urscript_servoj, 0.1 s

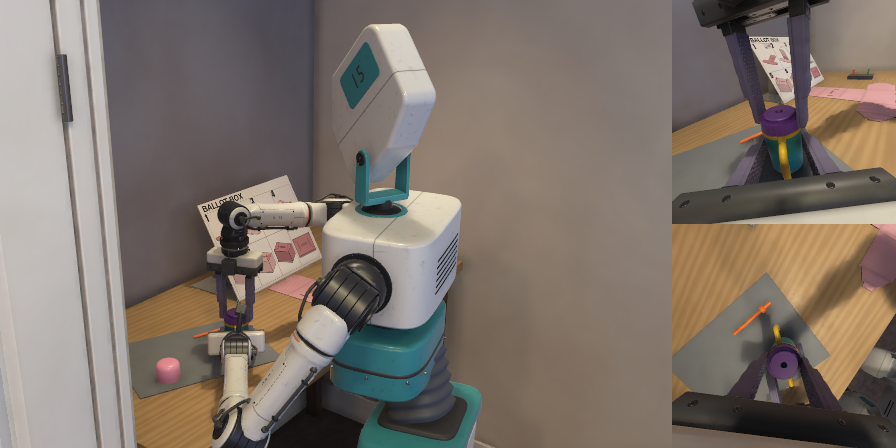R joints 72 32 -71 95 -104 100 143, 480 -142 103, 0 1 -100, -99 -11 0, 58. L joints 30 20 -64 96 -147 20 2, 481 -143 55, 47 -83 -30, -87 -49 0, 58. Torso joints 367. Base. Camera -332 1264 913, 34 -88 -33, -93 -37 2
servoj([1.2607, 0.5549, -1.2421, 1.6547, -1.8165, 1.7422, 2.4969]) # right
rq_move(139) # right
servoj([0.5178, 0.3438, -1.1125, 1.6793, -2.5672, 0.3540, 0.0402]) # left
rq_move(140) # left
set_torso([0.367])
set_base([0.000, 0.000, 0.0000])

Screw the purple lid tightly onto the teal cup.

servoj([1.2591, 0.5561, -1.2393, 1.6539, -1.8180, 1.7433, 2.5289]) # right
rq_move(107) # right
servoj([0.4731, 0.3208, -1.0698, 1.6893, -2.6267, 0.3807, 0.0549]) # left
rq_move(159) # left
set_base([0.000, 0.000, -0.0003])
